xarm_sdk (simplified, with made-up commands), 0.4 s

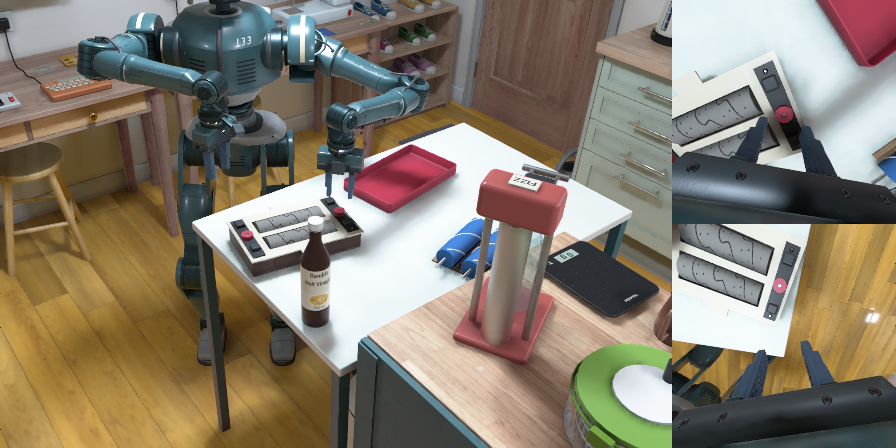R 460 23 222, 0 0 -100, 86 -51 0, 44. L 400 316 121, 0 -1 -100, 17 98 -1, 44. Base. Camera 1941 279 1099, -82 2 -57, 1 100 2
right.set_servo_cartesian([460.0, 23.5, 222.3, -179.8, 0.1, 59.4])
right.set_gripper_position(340)
left.set_servo_cartesian([399.7, 316.0, 121.2, -179.7, 0.2, 170.1])
left.set_gripper_position(337)
base.move(0.0, 0.0, 0.0)

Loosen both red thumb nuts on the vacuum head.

right.set_servo_cartesian([479.0, 46.7, 196.3, -179.8, 0.2, 7.3])
left.set_servo_cartesian([399.6, 316.0, 117.1, -179.7, 0.4, 170.1])
base.move(0.0, 0.2, 0.0)
